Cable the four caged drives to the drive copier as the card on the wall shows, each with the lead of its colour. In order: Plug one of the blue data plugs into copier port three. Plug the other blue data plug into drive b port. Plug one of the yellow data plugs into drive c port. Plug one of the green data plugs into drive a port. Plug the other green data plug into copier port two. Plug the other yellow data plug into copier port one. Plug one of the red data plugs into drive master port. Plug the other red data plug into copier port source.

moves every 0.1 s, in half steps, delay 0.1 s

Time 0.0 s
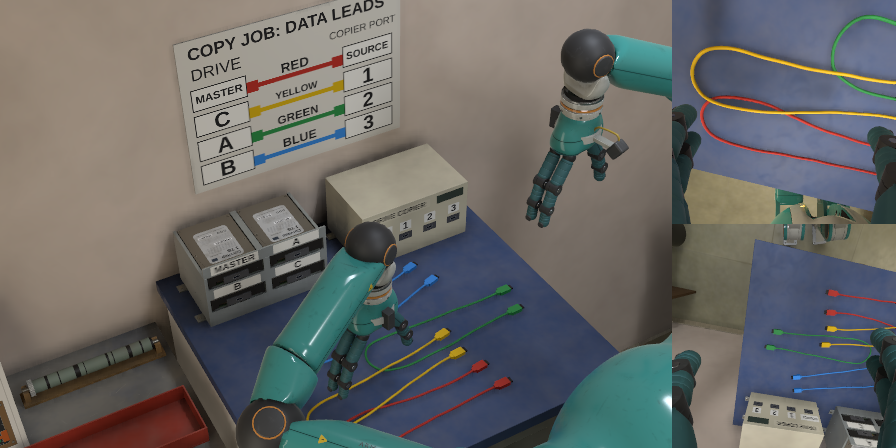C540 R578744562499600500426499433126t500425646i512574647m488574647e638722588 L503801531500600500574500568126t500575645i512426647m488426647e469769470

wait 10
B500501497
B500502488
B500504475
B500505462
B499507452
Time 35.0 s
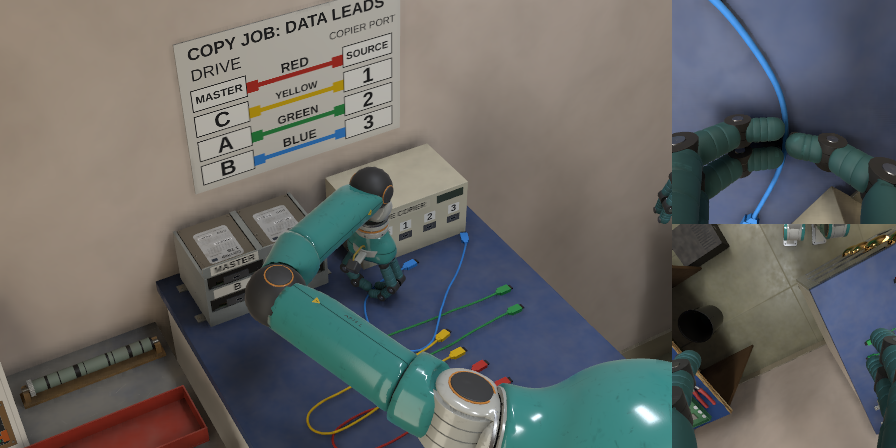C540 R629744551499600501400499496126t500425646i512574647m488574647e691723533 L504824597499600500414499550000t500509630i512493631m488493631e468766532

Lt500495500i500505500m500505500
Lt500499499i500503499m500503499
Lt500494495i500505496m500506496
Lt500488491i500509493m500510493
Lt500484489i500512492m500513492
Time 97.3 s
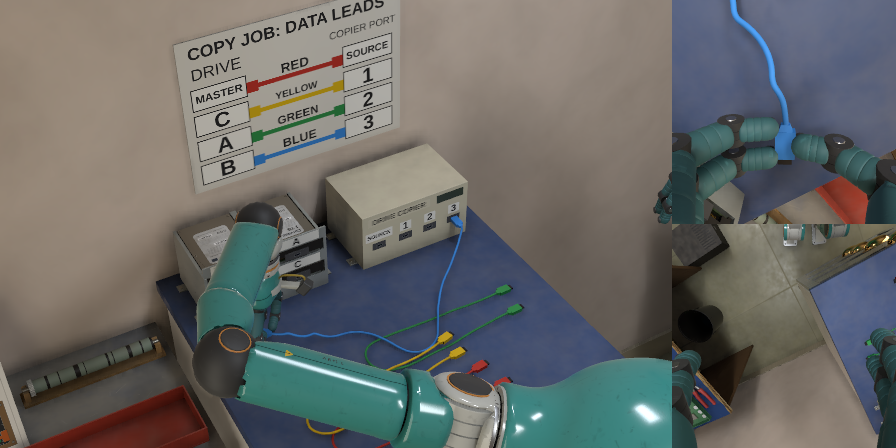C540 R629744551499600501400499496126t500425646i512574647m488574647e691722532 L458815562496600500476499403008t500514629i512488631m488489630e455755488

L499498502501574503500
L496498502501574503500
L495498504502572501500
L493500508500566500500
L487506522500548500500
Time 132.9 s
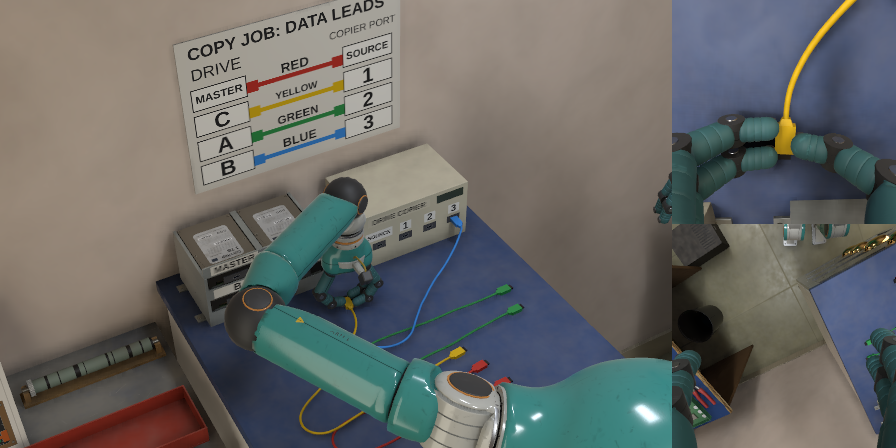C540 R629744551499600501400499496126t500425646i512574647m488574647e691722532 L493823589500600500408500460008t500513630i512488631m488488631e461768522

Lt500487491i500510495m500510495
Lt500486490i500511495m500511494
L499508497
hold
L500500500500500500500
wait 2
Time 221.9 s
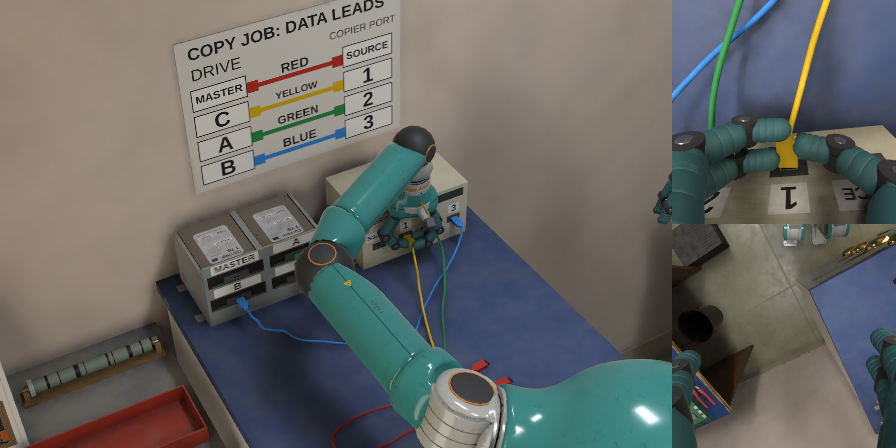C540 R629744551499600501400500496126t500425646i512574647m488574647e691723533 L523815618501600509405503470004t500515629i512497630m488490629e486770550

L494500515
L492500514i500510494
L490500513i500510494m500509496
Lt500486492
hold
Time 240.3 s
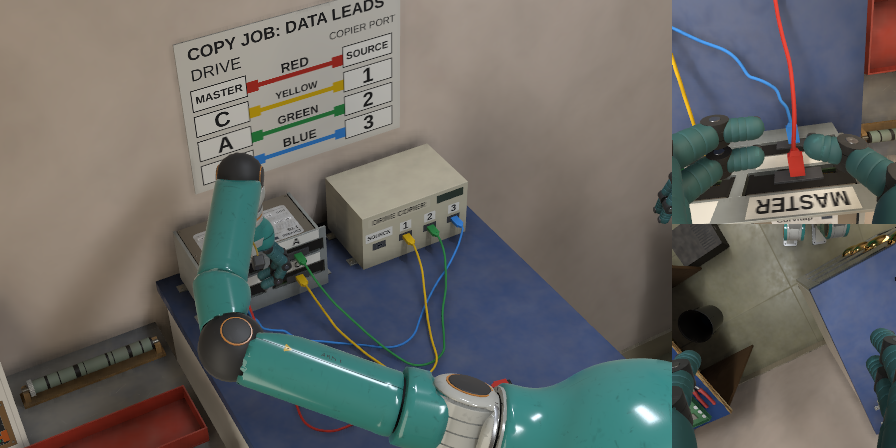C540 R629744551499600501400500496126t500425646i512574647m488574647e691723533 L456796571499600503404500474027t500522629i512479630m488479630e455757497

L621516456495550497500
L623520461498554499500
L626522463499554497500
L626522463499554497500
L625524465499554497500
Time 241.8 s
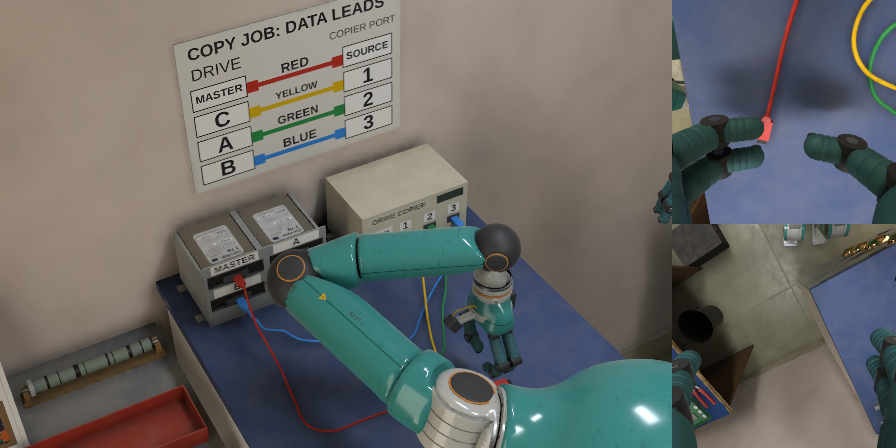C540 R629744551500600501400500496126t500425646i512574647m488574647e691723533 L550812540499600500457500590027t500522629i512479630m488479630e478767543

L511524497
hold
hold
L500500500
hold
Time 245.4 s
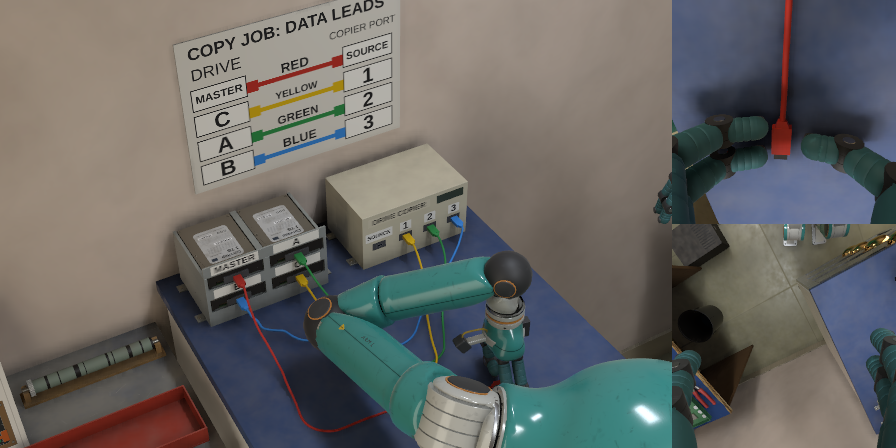C540 R629744551499600501400499496126t500425646i512574647m488574647e691723533 L554824539501600499472501596022t500520629i512481631m488481631e487798549

L500502500500498500500
hold
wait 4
L500502500
hold
L500502500
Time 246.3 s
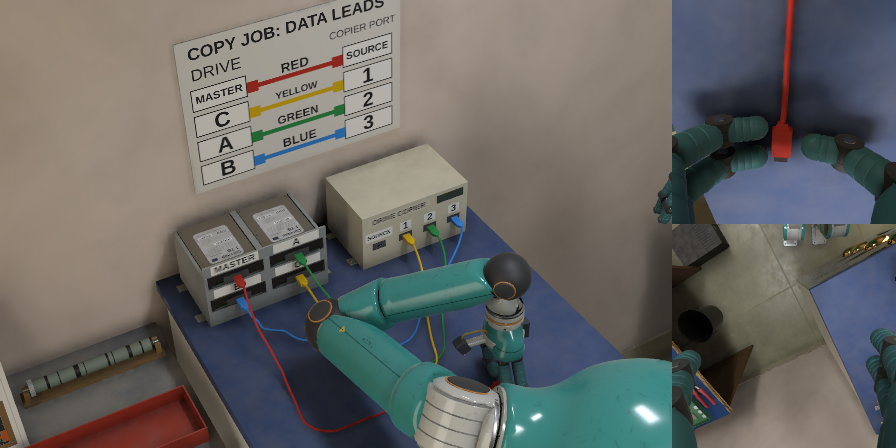C540 R629744551499600501400499496126t500425646i512574647m488574647e691723533 L554824539501600499471501596022t500520629i512481631m488481631e488800549

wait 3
Lt500495500i500505500m500505500
hold
Lt500495500i500505500m500505500
Lt500497500i500505500m500505500
Lt500497500i500505500m500505500
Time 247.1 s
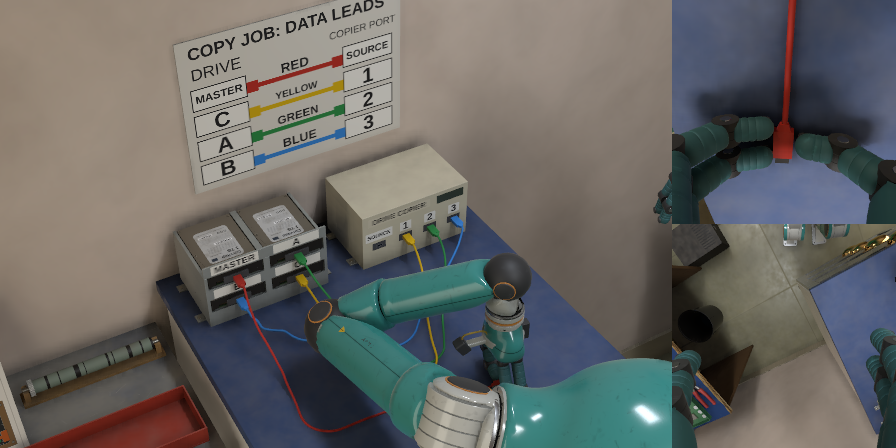C540 R629744551499600501400499496126t500425646i512574647m488574647e691723533 L554824539501600499471501596013t500516629i512485631m488485631e487800549

Lt500497500i500505500m500505500
Lt500499499i500502499m500502499
Lt500494496i500505496m500505496
Lt500489493i500509494m500509494
L500502500t500488492i500511494m500510494
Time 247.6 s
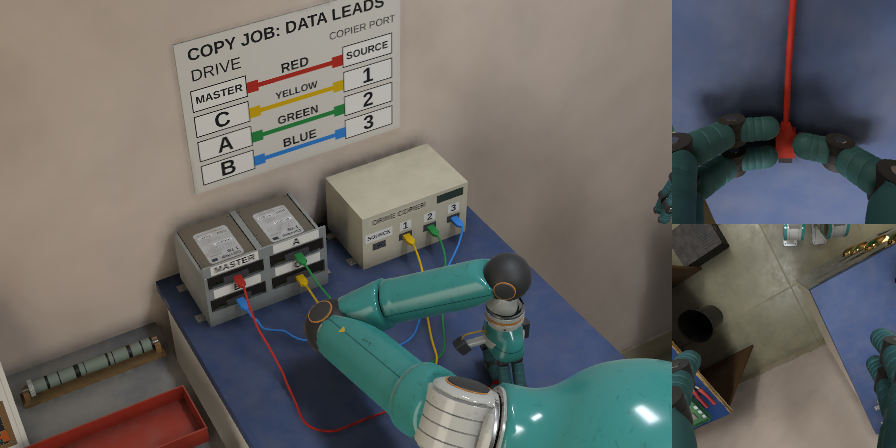C540 R629744551499600501400499496126t500425646i512574647m488574647e691723533 L554824539501600499471501596009t500515629i512489631m488489631e488800549

Lt500487491i500512493m500511494
Lt500487492
hold
hold
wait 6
L500496500e497490501
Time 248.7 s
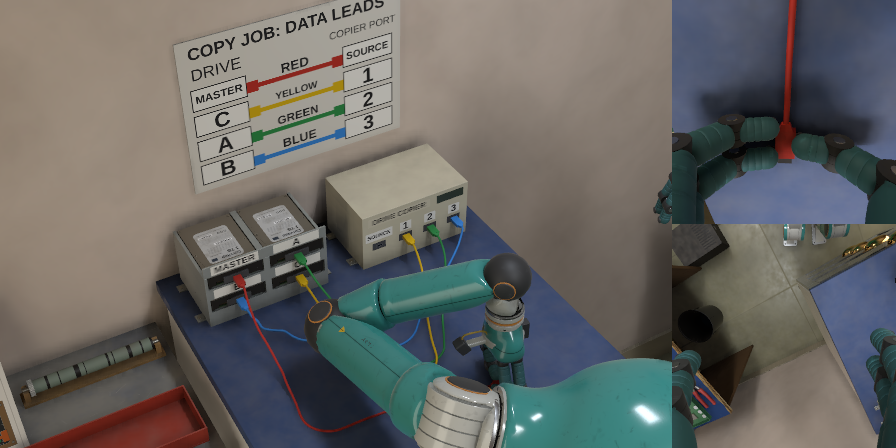C540 R629744551499600501400499496126t500425646i512574647m488574647e691723533 L554824539501600499471501596008t500514629i512489631m488489630e487800549

L500490500e495478501
L499484502e494470503
L498480503e492466502
L493472512498496499500e481454496
L485466526500490500500e466442487
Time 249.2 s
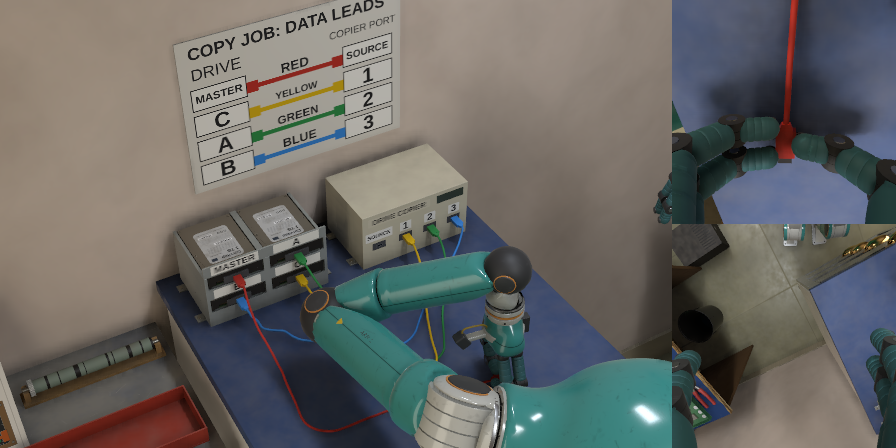C540 R629744551499600501400499496126t500425646i512574647m488574647e691723533 L554821539501600499471501596008t500514629i512489631m488489630e486794549

L471470545500472500500e451428469
L460476564501452498500e442420452
L452482578503434499500e441426447
L448484588503426499500e459446455
L447484590503424499500e474472469
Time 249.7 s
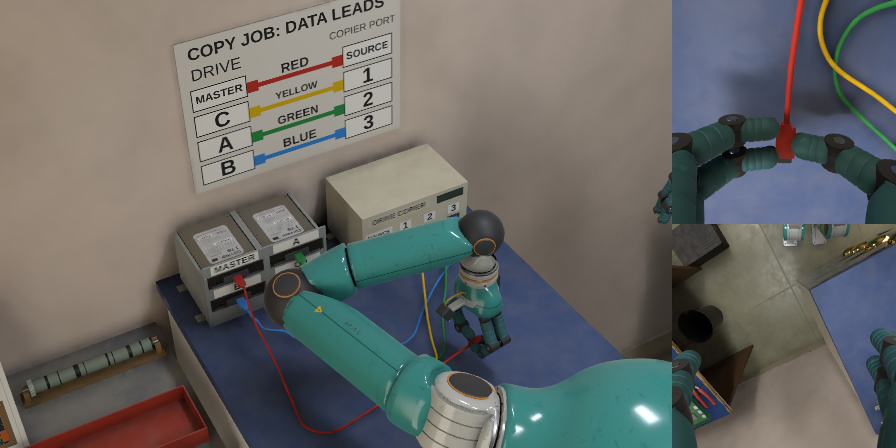C540 R629744551499600501400500496126t500425646i512574647m488574647e691723533 L544814555502600500435501576008t500514629i512489631m488489630e474775540

L444484590504422500500e483490481
L445488589504422500500e490498489
L446484591506420501500e499492497
L446482591505422503500
L447490590503424502500
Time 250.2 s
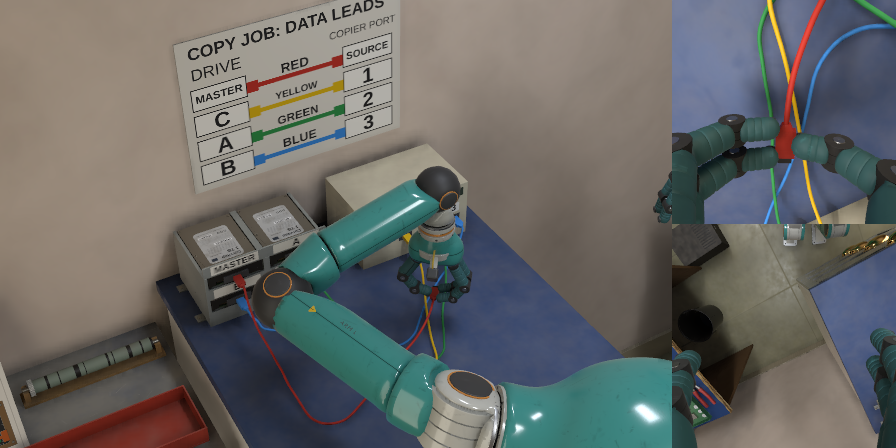C540 R629744551499600501400499496126t500425646i512574647m488574647e691722532 L529809580501600504401500513008t500514629i512489631m488489630e470771536

L448494592503426502500
L448500592504432505500
L456518579502456504500
L465532563503478502500
L476532544
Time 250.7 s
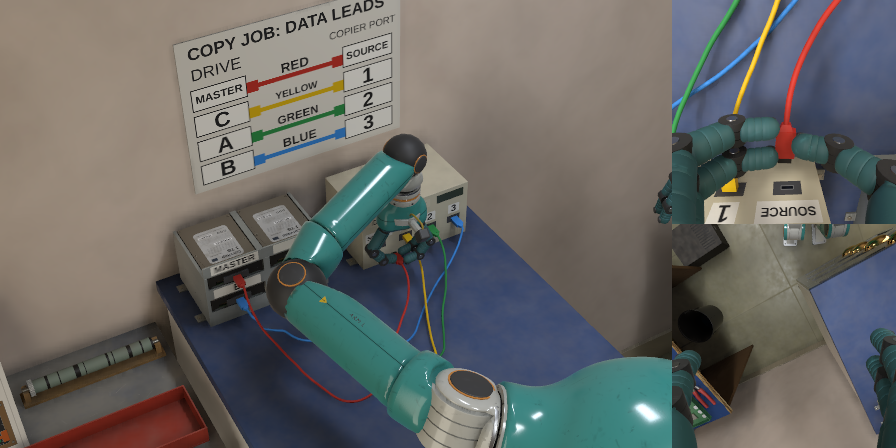C540 R629744551499600501400499496126t500425646i512574647m488574647e691722532 L516809601497600504408499460008t500514629i512489631m488489630e475772541

L485524529502500501500
L494512515
hold
hold
hold
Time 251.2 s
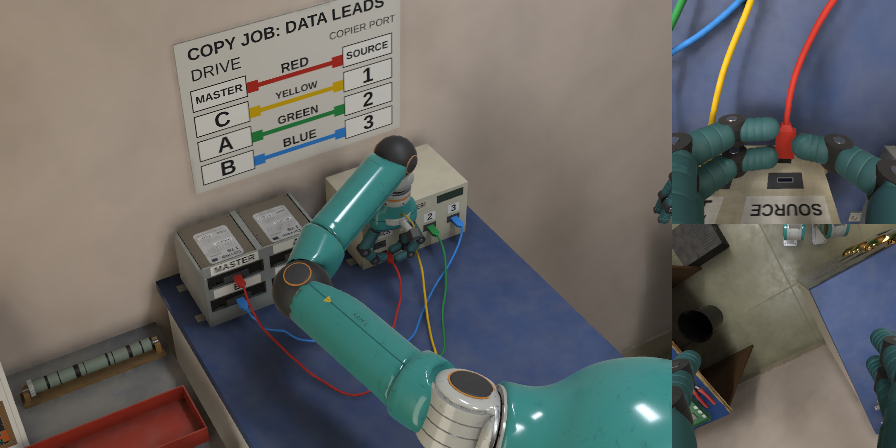C540 R629744551499600501400499496126t500425646i512574647m488574647e691722532 L513814608496600505409499458008t500514629i512489631m488489630e477774543

L494498510501500503500
L489496519500500504500
L490498517498500503500
L494498510
L497500505
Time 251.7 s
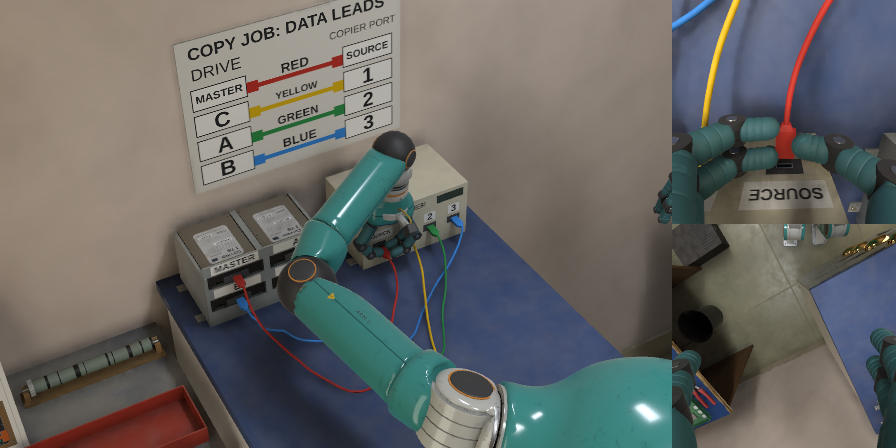C540 R629744551499600501400499496126t500425646i512574647m488574647e691722532 L511814611494600505409497458008t500514629i512489631m488489630e479774545

L497500505
hold
hold
hold
L499500502498502503500
L498500503498506508500
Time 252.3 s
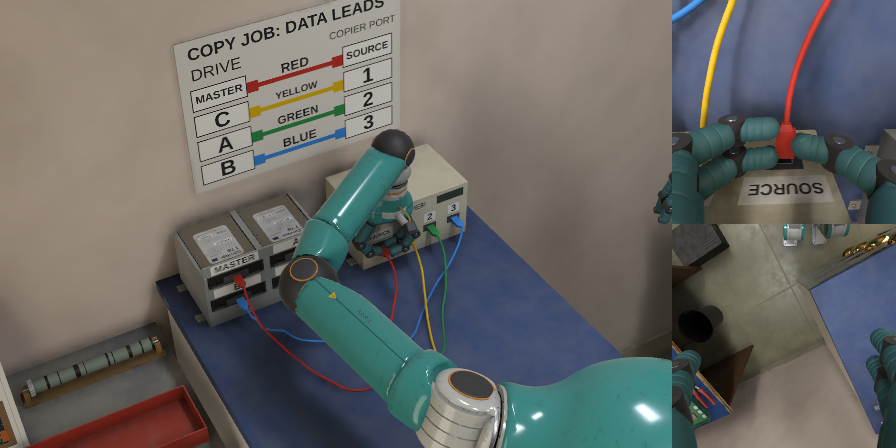C540 R629744551499600501400499496126t500425646i512574647m488574647e691722532 L510814612494600505409496458008t500514629i512489631m488489630e479774545

L497500505501508503500
L494500506505510496500
L494502506505512499500
L494502506504510505500
L494502506501506505500
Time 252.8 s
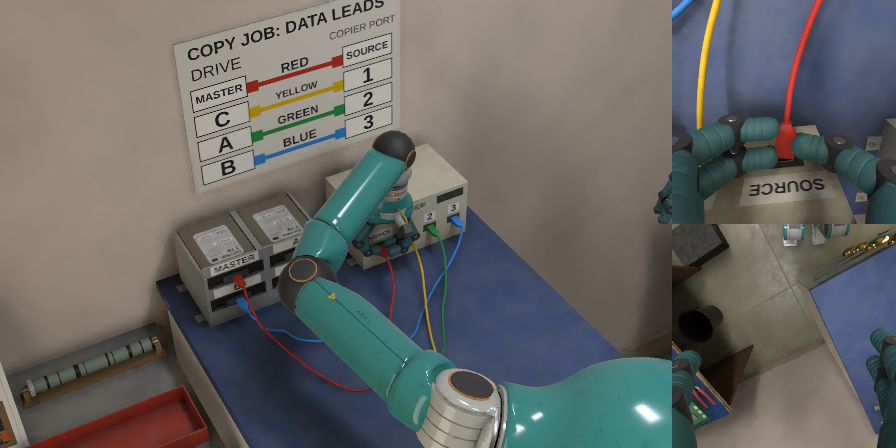C540 R629744551499600501400499496126t500425646i512574647m488574647e691722532 L510814612492599507406495466008t500514629i512489631m488489630e479774545

hold
L496500507
hold
Lt500490494i500510495m500508497
L497502505t500496498i500503498m500503499
L498502503501500498500t500501500i500499500m500499500
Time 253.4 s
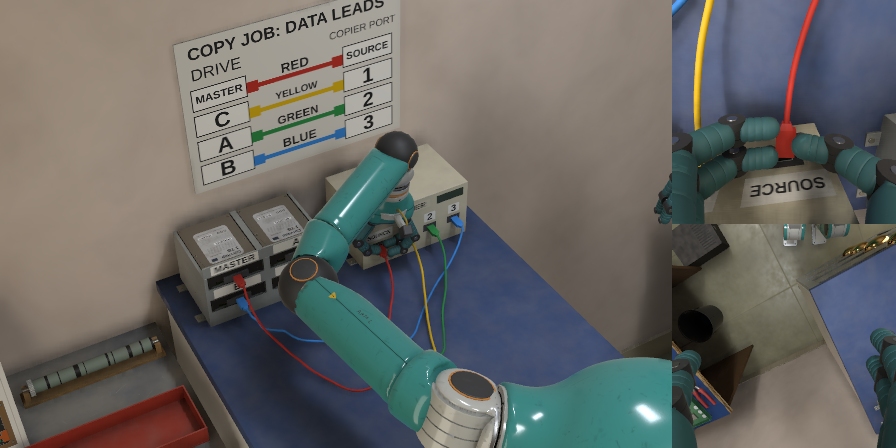C540 R629744551499600501400499496126t500425646i512574647m488574647e691722532 L510814612490599507406493468008t500514629i512489631m488489631e479773545

L498506499506502494500t500502500i500498500m500498500
L500510496511504490500t500504500i500496500m500496500
L502512492512506491500t500504500i500496500m500496500
L503508490512506491500
L502504492
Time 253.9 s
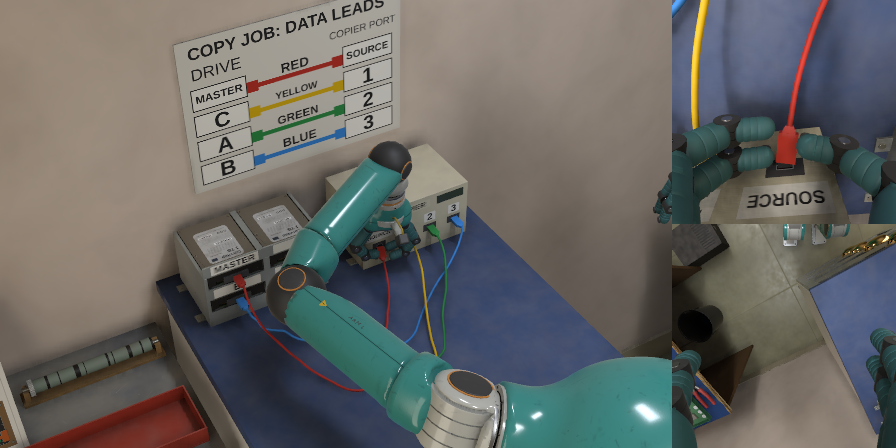C540 R629744551499600501400499496126t500425646i512574647m488574647e691722532 L510815612496599514405500470015t500517629i512486631m488486631e475775541

Li500499500
Lt500499500i500499500m500499500
hold
Lt500495500i500505500m500504500
L500502500504500500500t500495500m500505500e494490494
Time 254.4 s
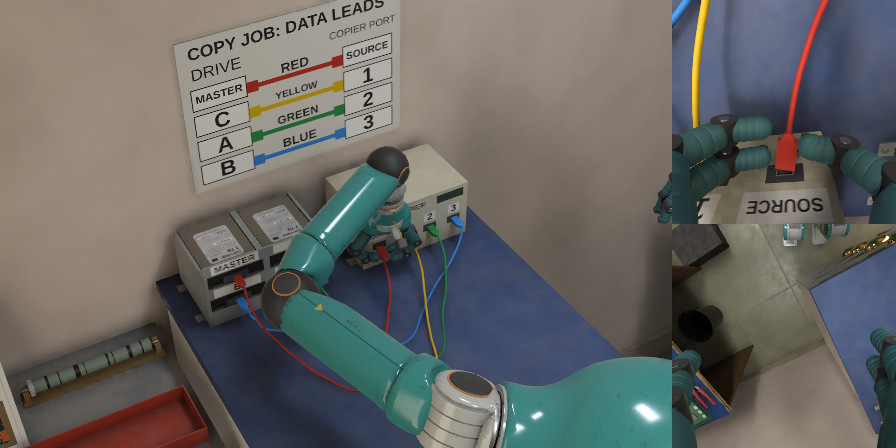C540 R629744551499600501400499496126t500425646i512574647m488574647e691722532 L510816611498599517404503471017t500518629i512484631m488484631e473775539

L500502500508500502500t500495500i500505500m500505500e490492489
Lt500501501i500505500m500505500
Lt500502500i500505500m500500499
Li500505500m500500499
Lt500499499i500501499m500502499
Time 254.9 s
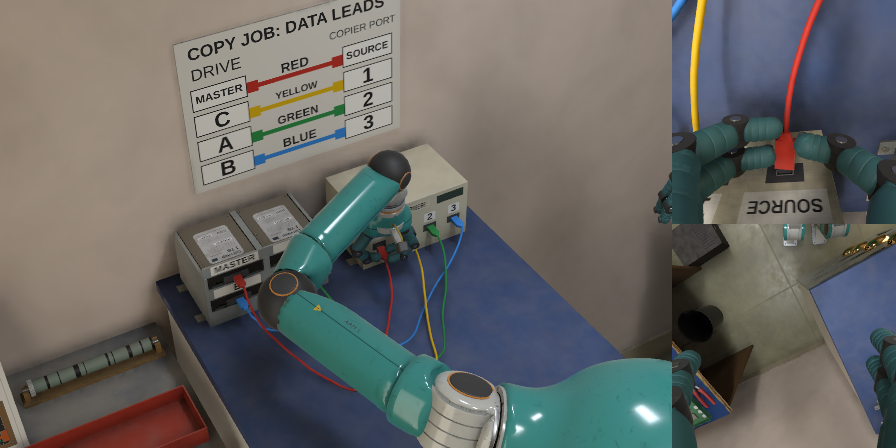C540 R629744551499600501400499496126t500425646i512574647m488574647e691723532 L510816611497598521404503472010t500516630i512492631m488487631e471774538

L500500500497500498500t500494497i500503497m500506497
L502498501492500498500t500488494i500506495m500511495
L505494503486500496500t500486492i500509494m500513493
L509492505482500494500i500509495
L505492508489500496500t500488493m500513493
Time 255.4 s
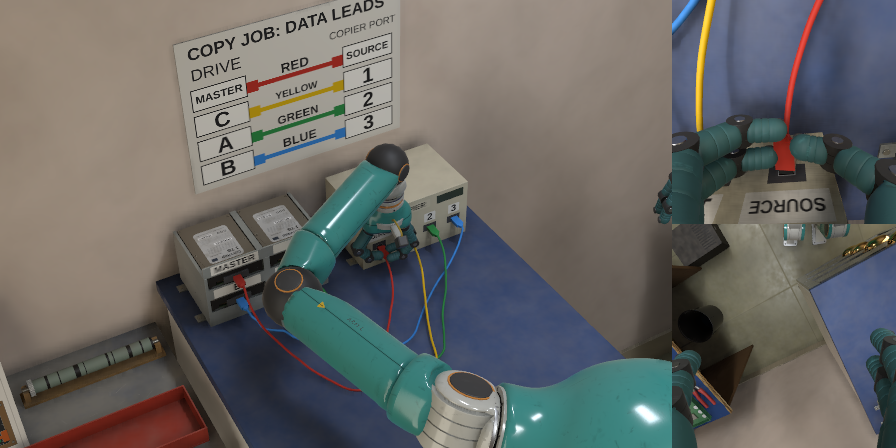C540 R629744551500600501400500496126t500425646i512574647m488574647e691723533 L511815611500599513404503471004t500512628i512494629m488489631e473774540

L499496509i500509495
L497498512t500488493
L497500517t500487493
L494500518i500510494
L492498518
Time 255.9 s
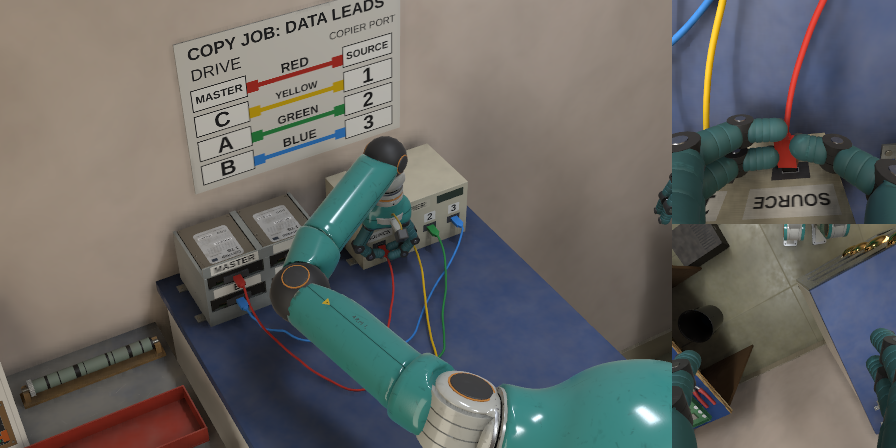C540 R629744550499600501400499496126t500425646i512574647m488574647e691723533 L511815611501600509404504471004t500512628i512494630m488490631e476774542

L490498517
L488498516t500487492m500513493
hold
hold
hold
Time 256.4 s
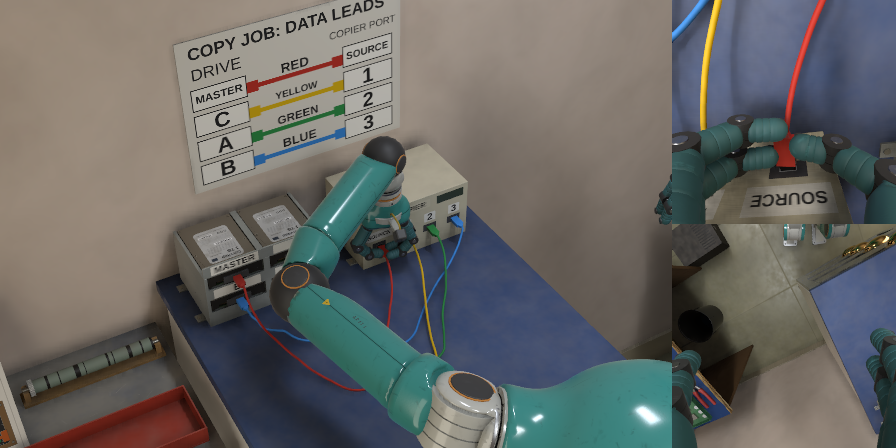C540 R629744550499600501400499496126t500425646i512574647m488574647e691723533 L511815611501600509404504472004t500512629i512494630m488489631e476774542

L496500514t500489493i500508495m500511493
L501500510t500497497i500499498m500503496
L502500508500498500500t500505500i500489500m500494499
L501500505t500508502i500487501m500491500
Lt500509502i500487502m500490501
Lt500507501i500493501m500494501
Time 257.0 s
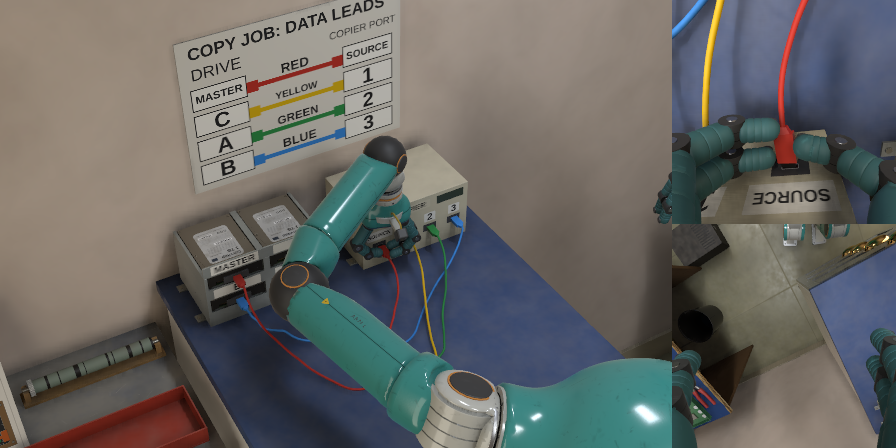C540 R629744551499600501400500496126t500425646i512574647m488574647e691723533 L511815612501600510404504471010t500515628i512489629m488487630e476774542

Lt500502500
hold
hold
hold
hold
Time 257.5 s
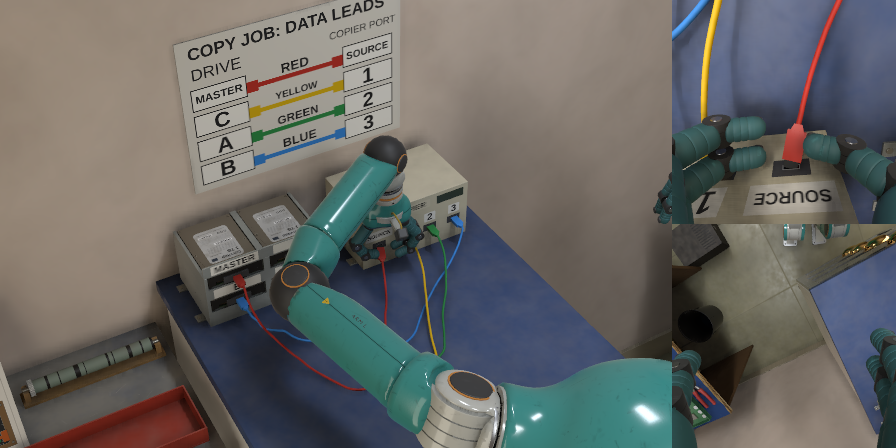C540 R629744551499600501400499496126t500425646i512574647m488574647e691723533 L511815612501600509404504471025t500522630i512480631m488480631e476774542

L494502499505502503500
L488502497510504506500
L490504497520504509500
L497504498528506512500
L498504499531508514500
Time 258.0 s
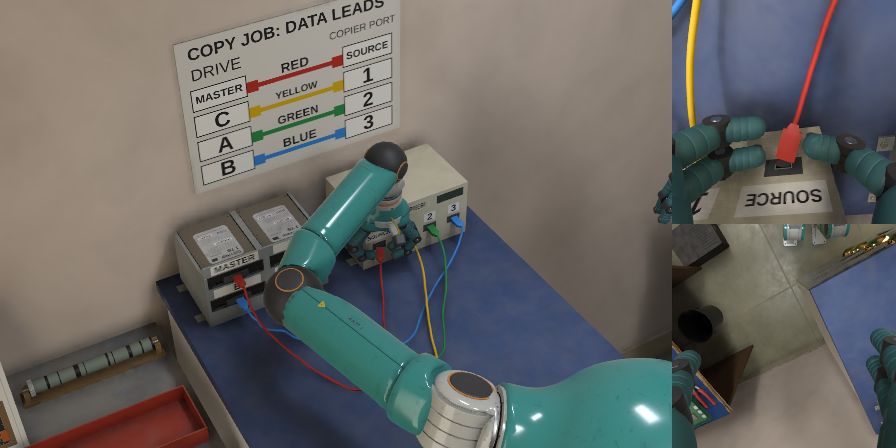C540 R629744551499600501400499496126t500425646i512574647m488574647e691723533 L509815612497598517404502473025t500522630i512480631m488480631e473774539

L499506502531508514500
L499506502531506511500
L499504502527504509500
L500502500516504505500
L502500501506502501500
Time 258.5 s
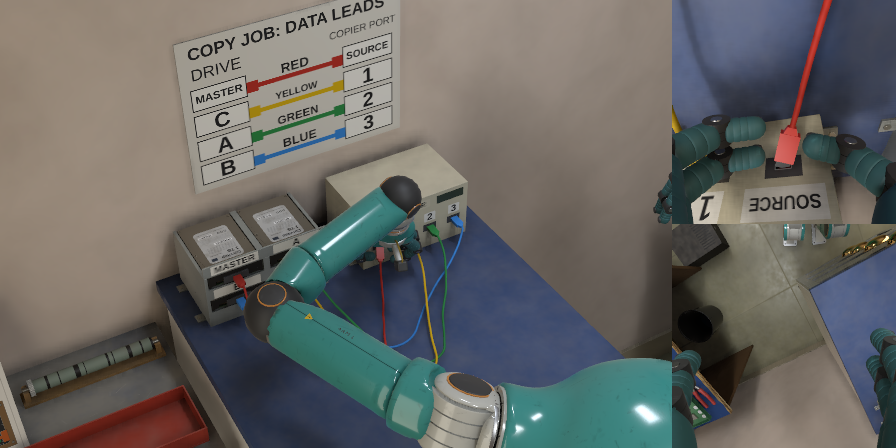C540 R629744551499600501400499496126t500425646i512574647m488574647e691723533 L509816612488590542402498478025t500522630i512480631m488480631e466775532

hold
hold
L497502501498502503500
L495502501499506506500
L496500502
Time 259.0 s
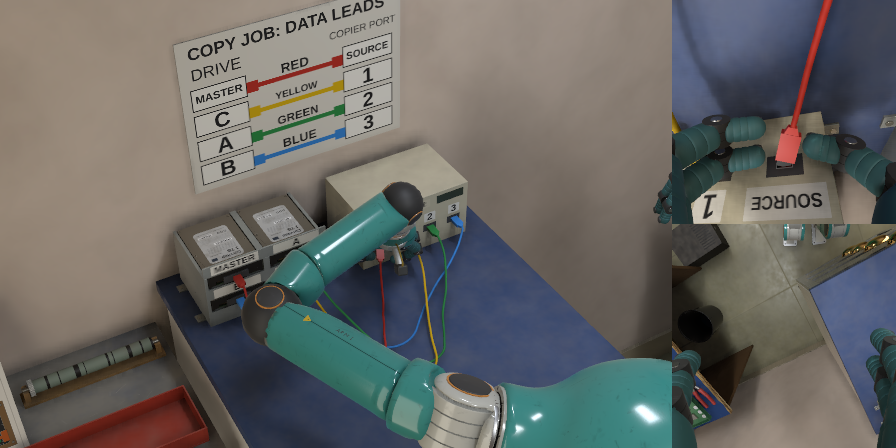C540 R629744551499600501400499496126t500425646i512574647m488574647e691723533 L509817613487588547402496480025t500522630i512480631m488480631e466775531

L497500501
L500500500499500502500
hold
hold
L499500502
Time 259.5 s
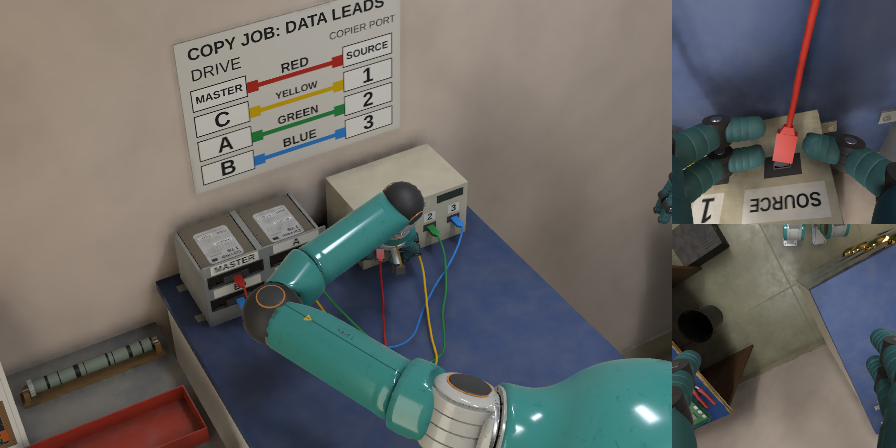C540 R629744551499600501400499496126t500425646i512574647m488574647e691723533 L508817613486587546402494482025t500521630i512480631m488480631e466775531

hold
L499498502
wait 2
Lt500500499
Lt500494500i500504500m500504500
Li500505500m500505500
Lt500495500i500505500m500505500
Lt500497500i500505500m500505500
Lt500498500i500505500m500505500
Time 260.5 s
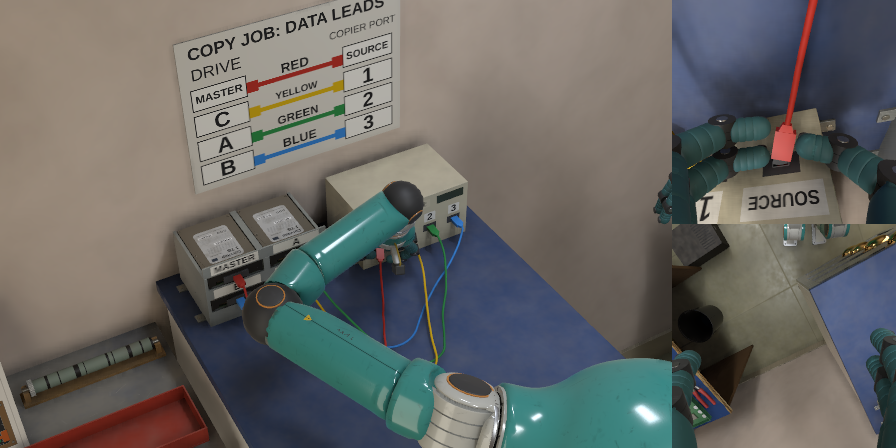C540 R629744551499600501400499496126t500425646i512574647m488574647e691723533 L508816613486587546402494482017t500517630i512483631m488483631e466775531

Lt500498500i500505500m500501500
Lt500502500i500505500
L499502502t500500499i500501499m500502499
Lt500495497i500504497m500506497
Lt500489494i500507495m500510495
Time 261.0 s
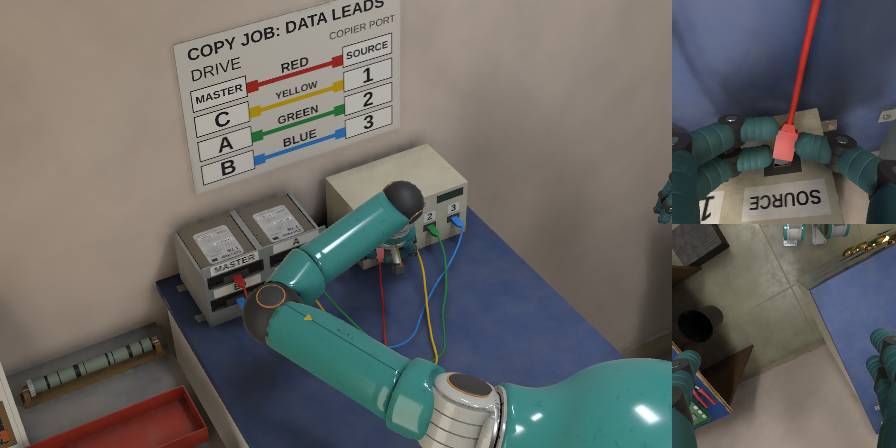C540 R629744551499600501400499496126t500425646i512574647m488574647e691723533 L508816613486587546402494482012t500516630i512489631m488485631e466775531

Lt500486492i500510494m500512494
Lt500491495i500507497m500509496
Lt500492496
hold
hold
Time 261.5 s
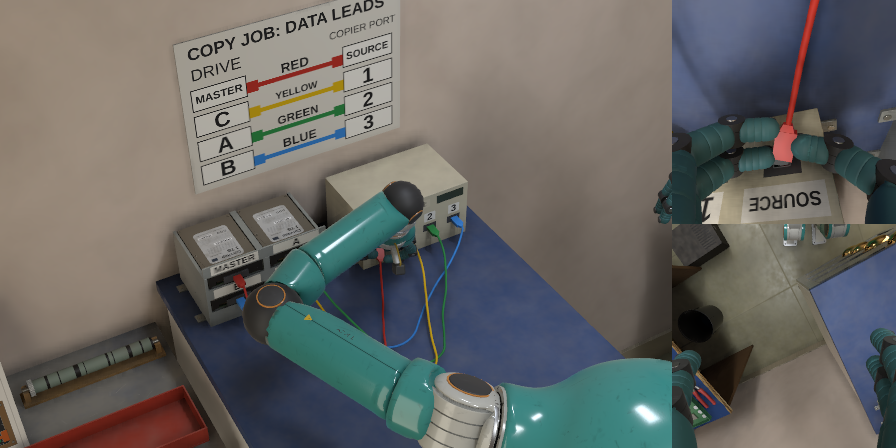C540 R629744551499600501400499496126t500425646i512574647m488574647e691723533 L508817613486587546402493482009t500514628i512489630m488487631e466775531

L500502496497498498500
L502502492493494496500
L504498489483488493500
L510494487475480487500
L512492488471476483500
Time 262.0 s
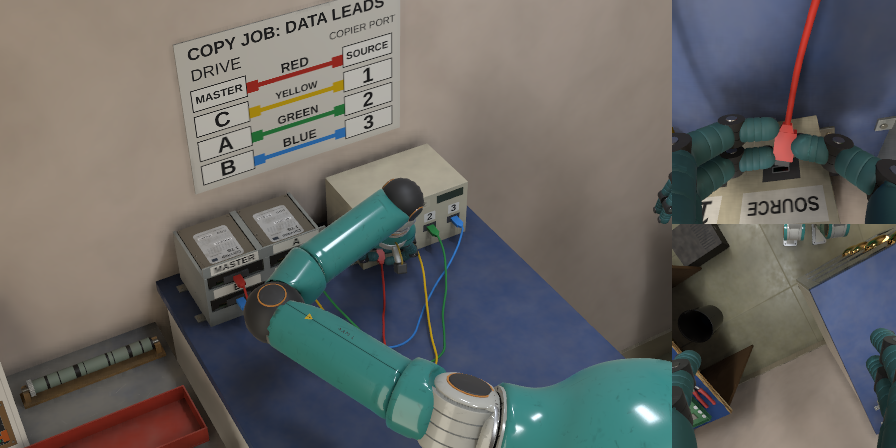C540 R629744551499600501400499496126t500425646i512574647m488574647e691723533 L508817612486589543402495479009t500514629i512489630m488487631e467775533

L512494491469474482500
L511492493472474481500e522496525
L510492494476478481500e520494521
L505494499481482484500
L503494502487486487500
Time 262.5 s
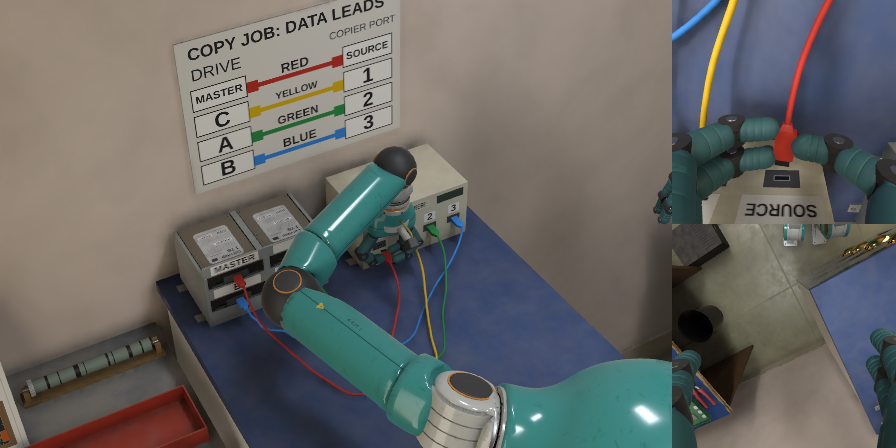C540 R629744551500600501400500496126t500425646i512574647m488574647e691723533 L512815608497599514410503457009t500514629i512489630m488487631e473774540

hold
L500498500498498499500
L500500500
hold
L498502499i500508495
L493500491500504500500
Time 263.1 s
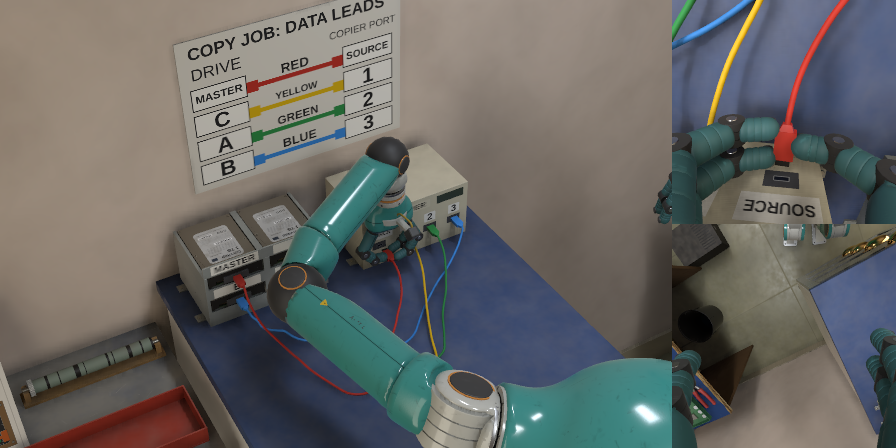C540 R629744551499600501400499496126t500425646i512574647m488574647e691722533 L512814608502600507413505451009t500514629i512489630m488487631e475774541

L486500480500510500500
L476508470497516501500
L467518465492522502500
L468530467489522503500
L476536474489520503500
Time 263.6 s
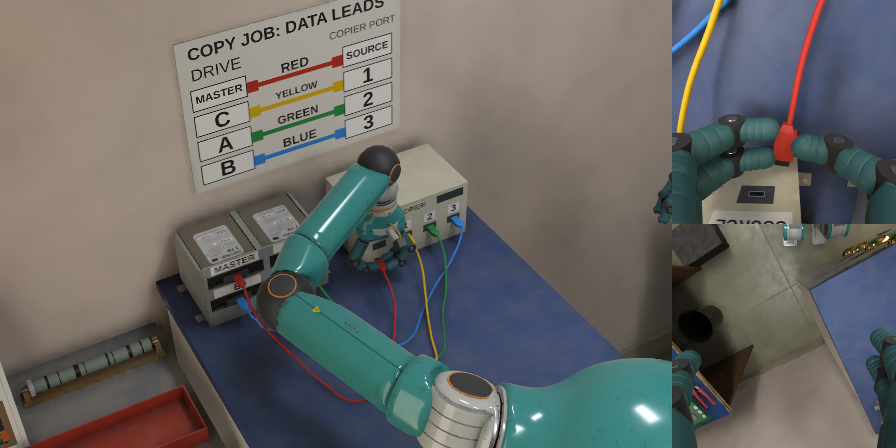C540 R629744551499600501400499496126t500425646i512574647m488574647e691722533 L509816603502600506409504459009t500514629i512489630m488487631e470774537

L488536486494514503500
L496528495497508501500
L500518500
L500512500
hold
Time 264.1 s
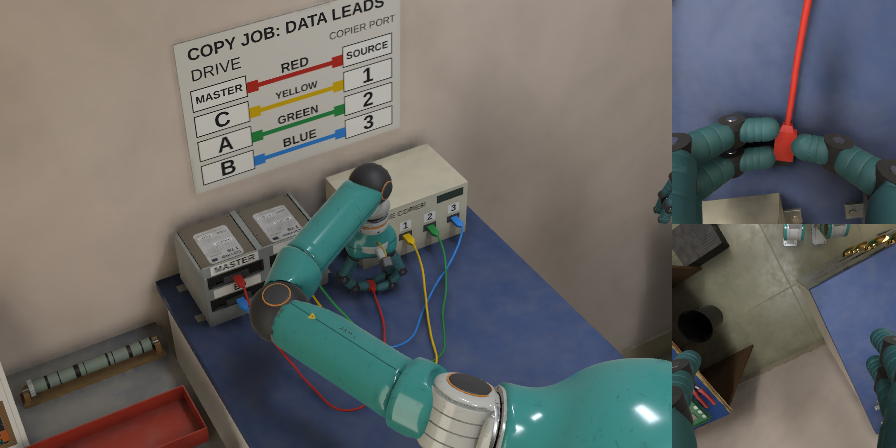C540 R629744551499600501400499496126t500425646i512574647m488574647e691722533 L504824599500600499404500472009t500514629i512489630m488487631e468777534

hold
Lt500493496i500507496m500507497
Lt500498499i500502499m500502499
Lt500501500i500499500m500499500
Lt500502500i500498500m500498500
